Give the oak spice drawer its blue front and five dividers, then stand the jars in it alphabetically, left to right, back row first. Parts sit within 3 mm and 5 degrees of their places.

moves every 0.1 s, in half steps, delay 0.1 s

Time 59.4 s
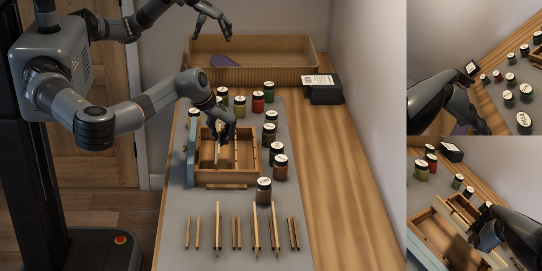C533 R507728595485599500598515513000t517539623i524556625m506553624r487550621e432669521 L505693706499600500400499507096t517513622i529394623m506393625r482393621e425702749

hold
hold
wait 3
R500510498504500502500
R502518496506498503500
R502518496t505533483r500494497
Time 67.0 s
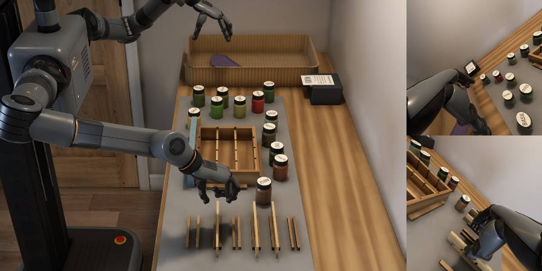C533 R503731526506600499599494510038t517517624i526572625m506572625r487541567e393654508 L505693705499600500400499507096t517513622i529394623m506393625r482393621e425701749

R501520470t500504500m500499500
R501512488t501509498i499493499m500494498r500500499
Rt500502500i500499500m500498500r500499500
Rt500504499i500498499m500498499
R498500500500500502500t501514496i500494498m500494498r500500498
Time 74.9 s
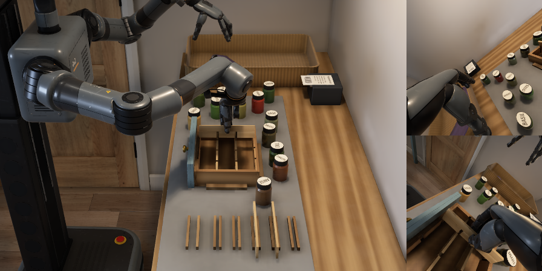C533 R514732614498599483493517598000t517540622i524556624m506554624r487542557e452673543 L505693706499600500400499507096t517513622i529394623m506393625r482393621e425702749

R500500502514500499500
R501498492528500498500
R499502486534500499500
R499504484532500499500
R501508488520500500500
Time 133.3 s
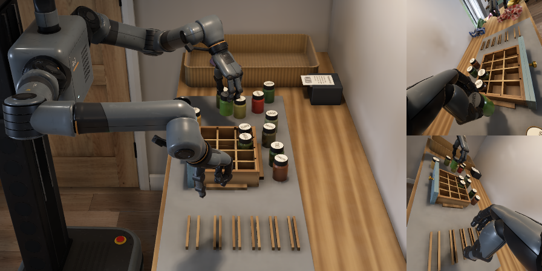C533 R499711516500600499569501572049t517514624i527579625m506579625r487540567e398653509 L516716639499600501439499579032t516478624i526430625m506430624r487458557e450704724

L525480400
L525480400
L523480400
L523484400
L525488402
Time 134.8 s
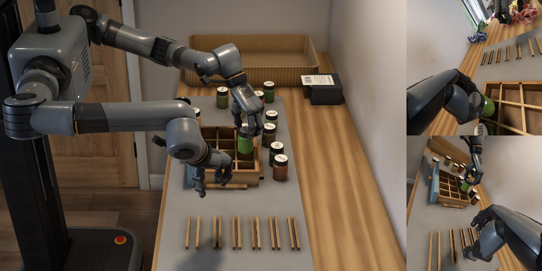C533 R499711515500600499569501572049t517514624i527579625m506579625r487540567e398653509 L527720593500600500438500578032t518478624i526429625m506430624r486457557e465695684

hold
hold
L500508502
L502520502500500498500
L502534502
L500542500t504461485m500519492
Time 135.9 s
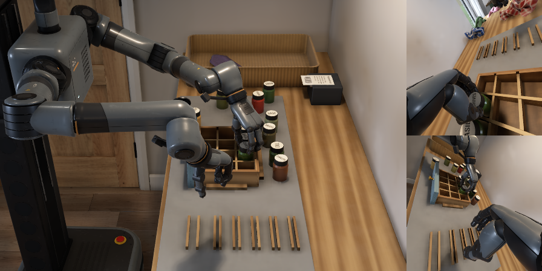C533 R499711515500600499569501572049t517514624i527579625m506579625r487540567e398653509 L528734593501600501438500578032t517478624i526429625m506430624r486457557e462702684

L500506500
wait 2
Lt503470490i499517495m500515494
Lt501489498i500506499m500505499
Lt500501500i500499500m500499500
L500498500t500501500i500499500m500499500
L500494500t500501500i500498500m500499500
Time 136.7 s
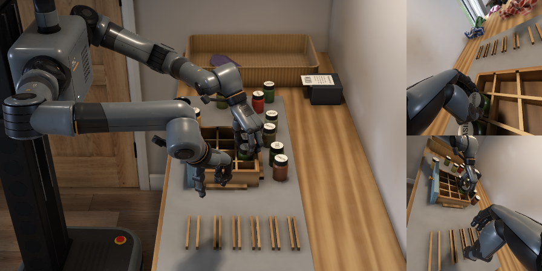C533 R499711515500600499569501572049t517514624i527579625m506579625r487540567e398653509 L528735593501600500438500579033t517479624i526429625m506430625r486457557e462702684

L500488500t500501500i500498500m500498500
L498476502t500505500i500495500m500495500r500501501
L502468502t500508500i501493500m500492500r500501505
L516460501500498500500t500505500i500496500m500495500r500503506
L536460505500494500500t500501500r500502506
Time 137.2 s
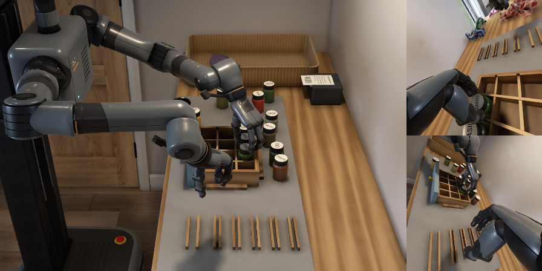C533 R499711516500600499569501572049t517514624i527579625m506579625r487540567e398653509 L528731593501600500438501579046t517485624i526423625m506423625r487458559e463700684

L560478507500488502500r500501505
L578502509500484502500
L580512509500484500500t500499500
L572512508500486500500r500500501
L550514506
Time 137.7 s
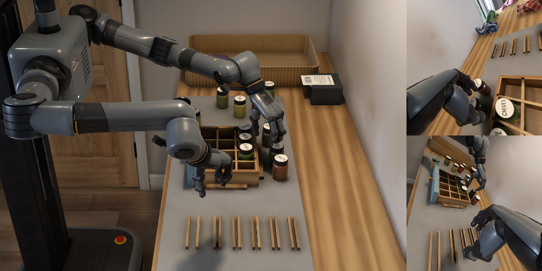C533 R499711516500600499569501572049t517514624i527579625m506579625r487540567e398653509 L544727595500600501430499571049t517486624i526421625m506421625r487460566e465691675

L526516504498496498500
L512510503
hold
hold
hold
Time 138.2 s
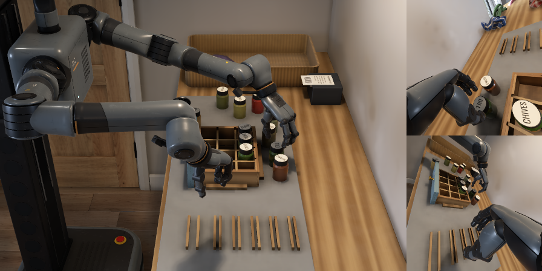C533 R499711516500600499569501572049t517514624i527579625m506579625r487540567e398653509 L552730596500600500427500568048t517486624i526421625m506421625r487460567e464687668

hold
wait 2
L500514502t500502500i500498500m500498500
L500526502
L500528502
L500524502
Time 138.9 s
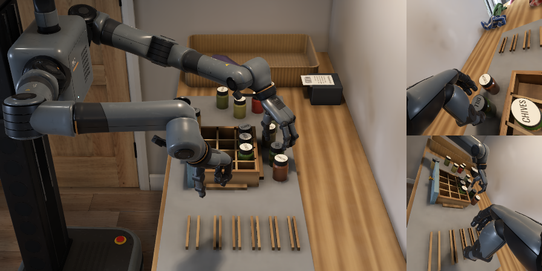C533 R499711516500600499569501572049t517514624i527579625m506579625r487540567e398653509 L552733596500600500427500568051t517487624i527420625m506420625r487460567e464688668

L500516500
L500506500
hold
hold
Lt500495500i500505500m500505500
hold
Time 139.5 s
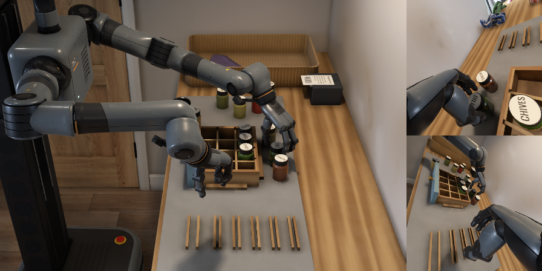C533 R499711515500600499569501572049t517514624i527579625m506579625r487540567e398653509 L552736596500600500427500568052t517487624i527419625m506419625r487460567e464690668

Lt500495500i500505500m500505500
Lt500496500i499506500m500505500
Lt500496500i499506500m500505500
Lt500496500i499507500m500506500
Lt500500499i500502500m500503500
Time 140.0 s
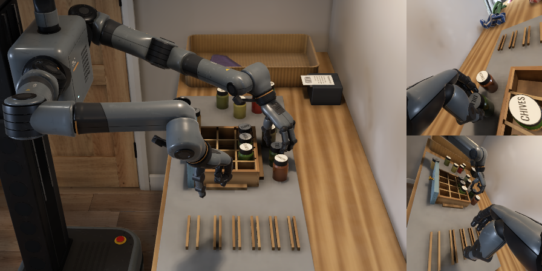C533 R499711515500600499569501572049t517514624i527579625m506579625r487540567e398653509 L552736596500600500427500568036t517481624i526428625m506428625r487460567e464690668

Lt501485497i499508498m500506498r500500499
Lt503470492i499514496m500512495r500500497
Lt504460485i498520493m500518492
L500490500r500500497
L500472500t505460485i498522493m500519493r500500497
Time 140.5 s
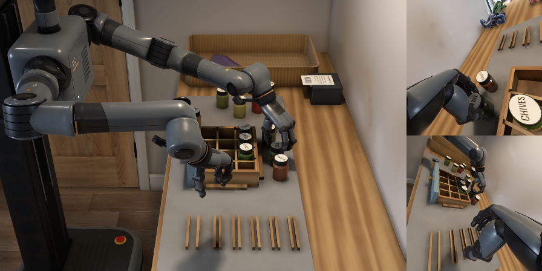C533 R499711515500600499569501572049t517514624i527579625m506579625r487540567e398653509 L552736596500600500427500568032t516478623i526430625m506430624r487460564e464690668

L494448497t505461485r500500497
L487424493500502500500r500500497
L470418479500504500500e511476515
L451428466500508500500m500520492r500499497
L434446454500512500500
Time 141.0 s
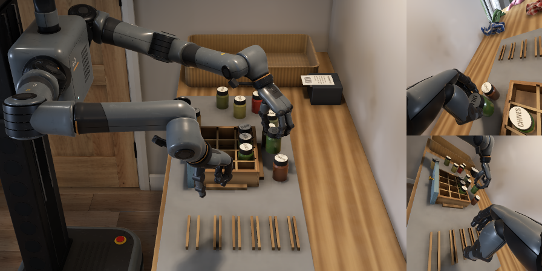C533 R499711516500600499569501572049t517514624i527579625m506579625r487540567e398653509 L547720593500600500428500570032t516478623i526430625m506429625r487460559e465686671

L426462447500514500500
L426486447502514500500t506461485r500499499
L434510452500512502500
L453526468500508502500
L477532484
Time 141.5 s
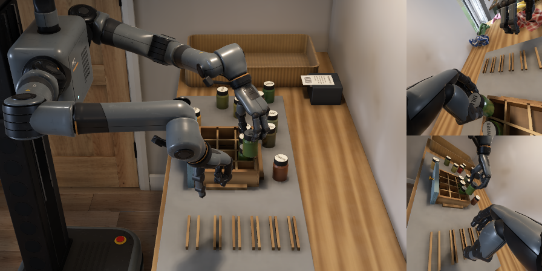C533 R499711515500600499569501572049t517514624i527579625m506579625r487540567e398653509 L528715580500600500437500578032t516478623i526430625m506430625r487458557e465688671

L492526495500502500500
L498512500
hold
hold
hold
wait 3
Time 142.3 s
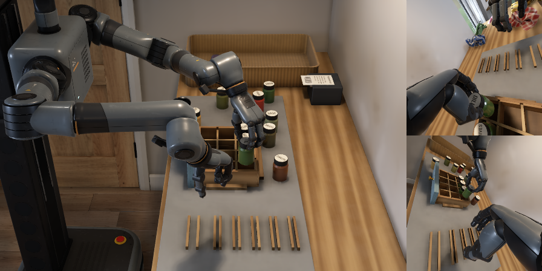C533 R499711515500600499569501572049t517514624i527579625m506579625r487540567e398653509 L527720578500600500438500579032t516478623i526430625m506430625r487458557e464691671

L500506500
L500518500
L498532500498500498500
L500540500
L500544500500500500500
L500544500
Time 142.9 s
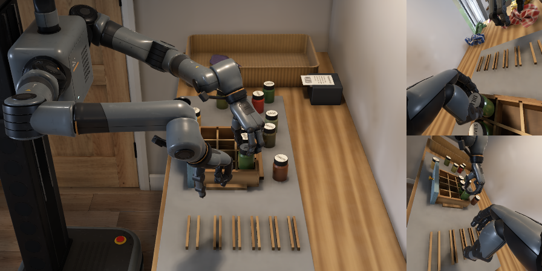C533 R499711515500600499569501572049t517514624i527579625m506579625r487540567e398653509 L527726578501600500438501579032t516478623i526430625m506430625r487458557e463695671

L500536500
L498524500
L498512500
L500504500
L500502500
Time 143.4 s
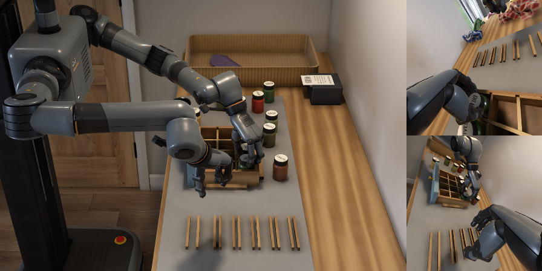C533 R499711515500600499569501572049t517514624i527579625m506579625r487540567e398653509 L527735578501600500438501579032t516478623i526430625m506430625r487458557e461698671

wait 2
L500500500t503479495i499511497m500510497
Lt500501500i500501500m500501500
Li500499500m500499500
L500498500t500501500i500498500m500498500
L500494502t500501500i500498500m500498500
L500486502t500502500i500498500m500498500
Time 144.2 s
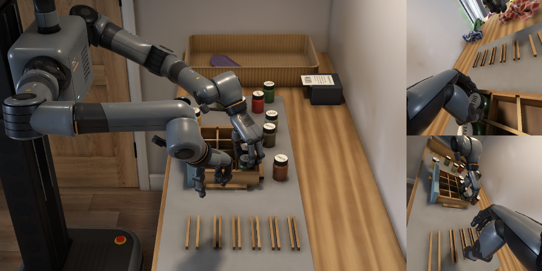C533 R499711515500600499569501572049t517514624i527579625m506579625r487540567e398653509 L527735578501600500438500579037t516481624i526428625m506427625r487458557e461698671

L500472500t500507500i501493500m500493500r500501504
L498462504t501505500r500501505e509482509
L499458530m500496500r500501505
L503462562t501500500r500501505
L502480589t500499500r500501504
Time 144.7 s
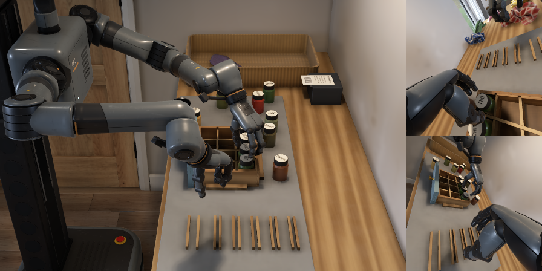C533 R499711515500600499569501572049t517514624i527579625m506579625r487540567e398653509 L527726582501600500438501579049t517486624i526421625m506420625r487459562e463695674

L503496603r500500503
L503504607
L503504607r500500501
L503506609502502502500
L503506609
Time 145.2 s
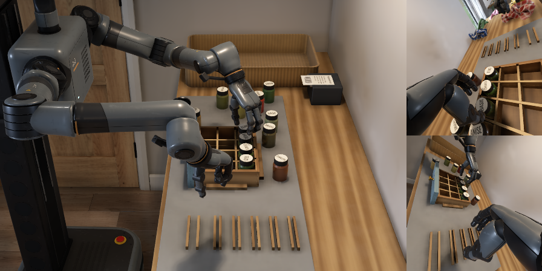C533 R499711515500600499569501572049t517514624i527579625m506579625r487540567e398653509 L527725610501600500438501579049t517486624i526421625m506420625r487460566e462702697

L503506607e475504580
L503506607
R498500500 L505504609
L505504607
L503504607
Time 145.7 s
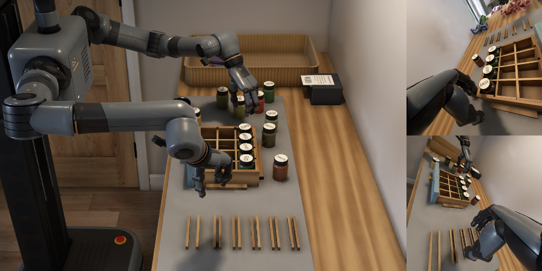C533 R499711515500600499569501572049t517514624i527579625m506579625r487540567e398653509 L528726640501600500439501579049t517486624i526421625m506420625r487460566e454704718

L503504605500502500500
L503504601
L502506593
L502510568
L501514540
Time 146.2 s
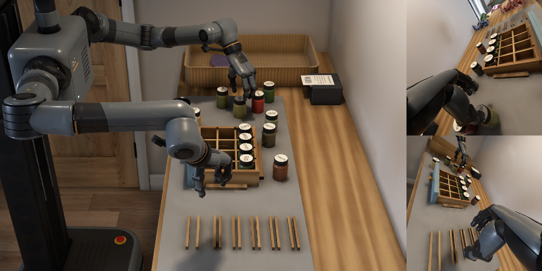C533 R499711516500600499569501572049t517514624i527579625m506579625r487540567e398653509 L529728667501600500439501580049t517486624i526421625m506420625r487460566e444703733

L501512516
hold
hold
hold
hold
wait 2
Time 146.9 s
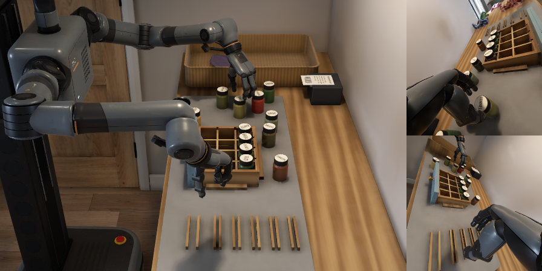C533 R499711515500600499569501572049t517514624i527579625m506579625r487540567e398653509 L529730670501600500439501580049t517486624i526421625m506420625r487460566e442703735

L498514500t500502500i500498500m500498500
L496528500
L496534500
L500528500
L500516500
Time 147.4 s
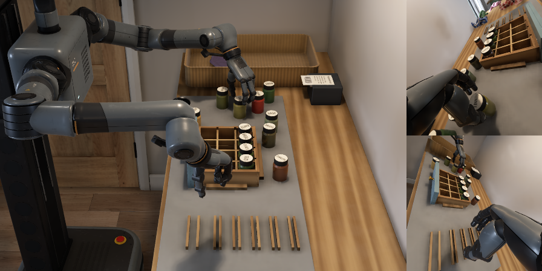C533 R499711515500600499569501572049t517514624i527579625m506579625r487540567e398653509 L528736670500600500439500580052t517487624i527419625m506419625r487460566e441705735

L500506498
hold
hold
Lt500497500i500503500m500503500
Lt500495500i500505500m500506500
Lt500495500i500505500
